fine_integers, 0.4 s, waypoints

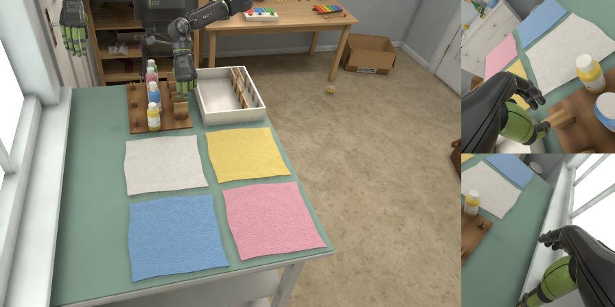R 500 -299 1062, 0 0 -100, 100 0 0, 96, tips 15 -12 123, 21 106 124, 4 106 125, -13 107 122, -28 104 102. L 620 17 922, 0 0 -100, -100 -7 0, 26, tips 15 -26 125, 24 -67 125, 6 -68 125, -10 -40 66, -22 -39 60. Base. Camera 1691 -54 1682, -69 18 -70, 18 98 7
49974,-29865,106175,-22182,-22201,-6,9600,1492,-1206,12305,2112,10565,12424,394,10632,12532,-1256,10668,12163,-2816,10435,10223,61989,1676,92180,-22885,21438,1,2641,1491,-2606,12453,2358,-6743,12521,581,-6752,12547,-986,-4035,6599,-2168,-3949,5957,0,0,0

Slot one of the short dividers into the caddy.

49985,-29872,106154,-22181,-22200,-1,9600,1492,-1200,12307,2113,10562,12425,393,10631,12533,-1256,10666,12164,-2816,10434,10224,61948,1641,88596,-22887,21435,16,836,1571,-3668,12215,2305,-6281,12434,580,-6222,12347,-986,-4035,6399,-2116,-3928,5888,1,2,-1
